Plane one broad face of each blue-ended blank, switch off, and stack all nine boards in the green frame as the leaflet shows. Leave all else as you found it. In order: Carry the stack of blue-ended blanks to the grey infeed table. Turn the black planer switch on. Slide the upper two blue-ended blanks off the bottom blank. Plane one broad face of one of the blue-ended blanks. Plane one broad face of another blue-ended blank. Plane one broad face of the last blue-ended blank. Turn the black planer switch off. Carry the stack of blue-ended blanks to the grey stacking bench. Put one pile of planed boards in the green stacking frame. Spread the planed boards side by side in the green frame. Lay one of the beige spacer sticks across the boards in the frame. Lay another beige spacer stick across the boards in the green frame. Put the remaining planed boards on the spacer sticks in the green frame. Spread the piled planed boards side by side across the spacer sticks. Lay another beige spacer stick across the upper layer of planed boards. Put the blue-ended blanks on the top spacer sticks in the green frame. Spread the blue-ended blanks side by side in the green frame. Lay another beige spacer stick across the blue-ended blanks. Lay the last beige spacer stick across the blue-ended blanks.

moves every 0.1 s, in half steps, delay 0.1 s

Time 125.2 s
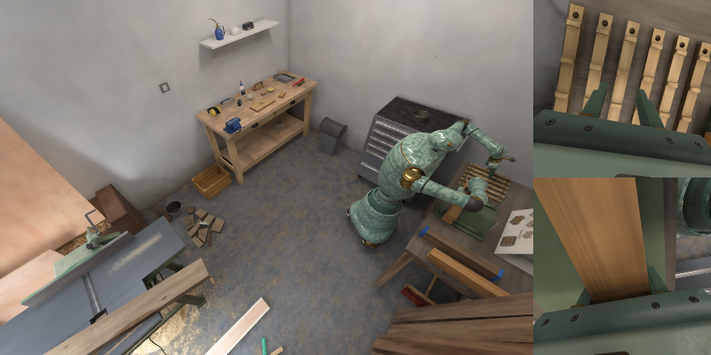C548 R810843467501600500432501573057e759768418 L898837520525593473427500431046e855777602

hold
R498494500
R496480500
R496470500
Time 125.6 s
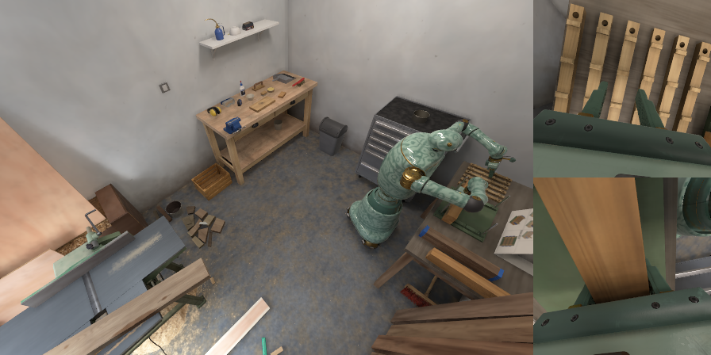C548 R810842467501600500432501573059e759768418 L898837520525593473427500431046e855777602

R496466500
R498474500
R498486500
hold
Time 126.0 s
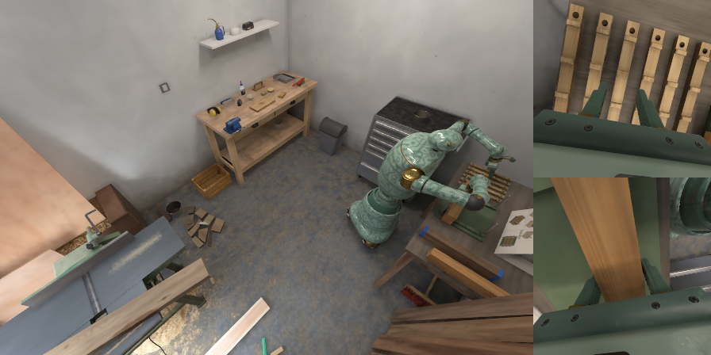C548 R809836467501600500432501573059e758764417 L898837520525593473427500431046e855777602

hold
R500500500498500500460
R500500500498500500460
R498500502500500500490
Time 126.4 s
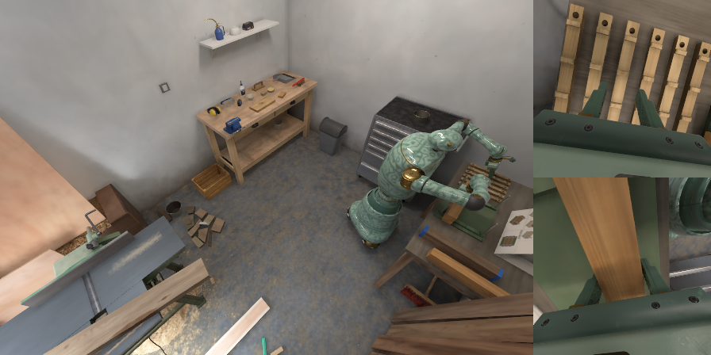C548 R809836466501600500432501573054e758763418 L898837520525593473427500431046e855777602

R498500502500500500490
R500498500500500500490
R505492494
R517484483
R539484459
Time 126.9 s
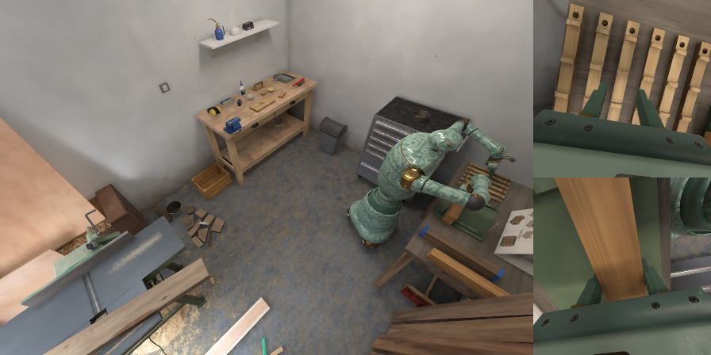C548 R810835466501600500431501573055e758763418 L898837520525593473427500431046e855778602

R557492441
R551504445
R535514463
R515522483
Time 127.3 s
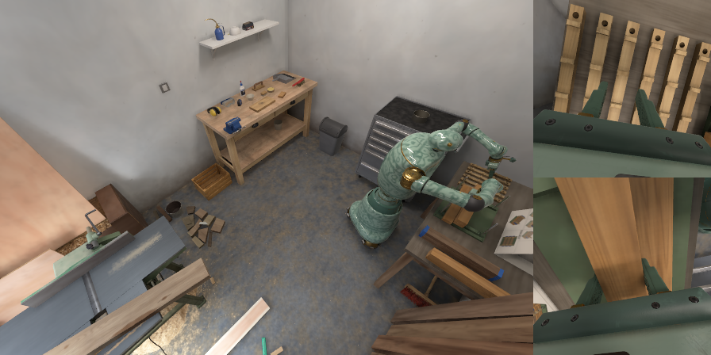C548 R821836455500600500431500573055e759767418 L898837520525593473427500431046e855777602

R504528496
R498522502
R498512502
hold
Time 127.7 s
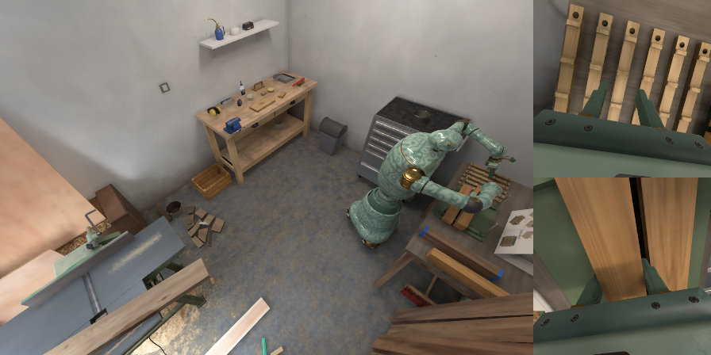C548 R821842454501600500432501573055e760771418 L898837520525593473427500431046e855777602

hold
hold
R498500502500500500510 L498514500
R498500502500500500504 L498532500
R498500502 L498548500
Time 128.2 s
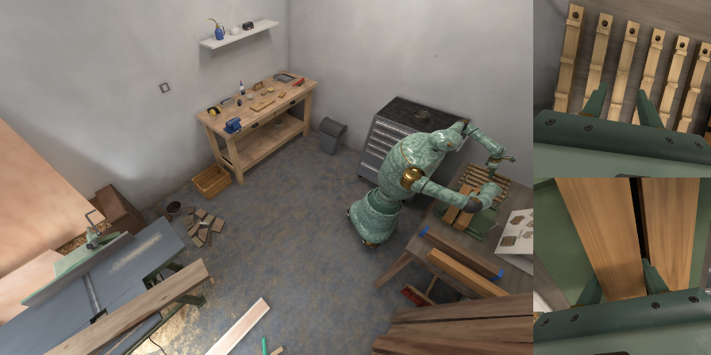C548 R821842454501600500432501573064e760771418 L898838520525593473427500431046e855778602

R498498502 L500554502500502500500
R498488500 L500546502
R498476500 L498534500
R498470500 L498520500
